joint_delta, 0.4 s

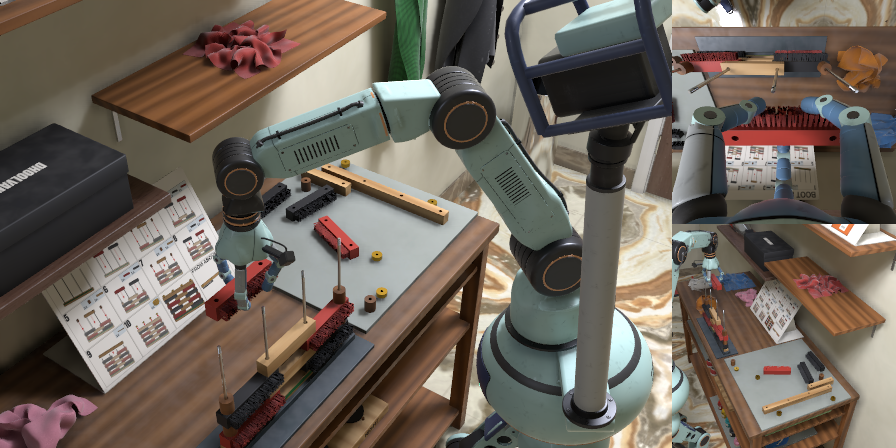R joints -19 20 80 -3 73 -12, 499 161 335, 1 0 -100, 85 52 1, 52, tips 0 -32 146, 27 15 146, -33 19 147. Torso joints 285. Base. Camera 220 1181 1289, 10 -78 -61, -99 -12 -1

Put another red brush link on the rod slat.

R461536432500533537485t500505498i494497498m512494496 B500500500
